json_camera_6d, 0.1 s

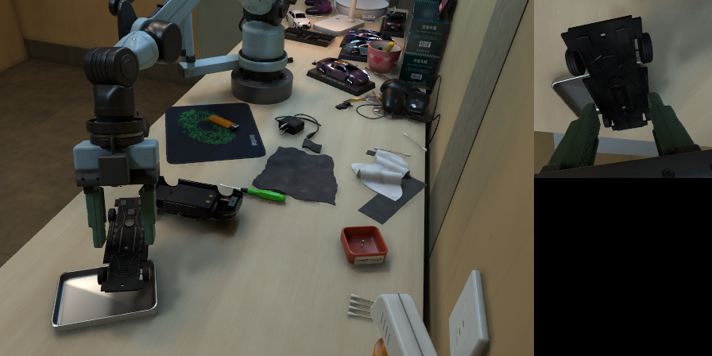R -188 75 566, -1 97 24, 99 -3 16, 53. Camera 484, 4 -80 -60
{"arm": {"position": [-0.188, 0.075, 0.566], "rotation": [-0.161, -0.240, 0.957, 0.987, -0.034, 0.158], "gripper": 0.053}}

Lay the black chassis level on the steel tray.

{"arm": {"position": [-0.210, 0.108, 0.542], "rotation": [0.166, -0.115, 0.979, 0.974, 0.174, -0.145], "gripper": 0.049}}
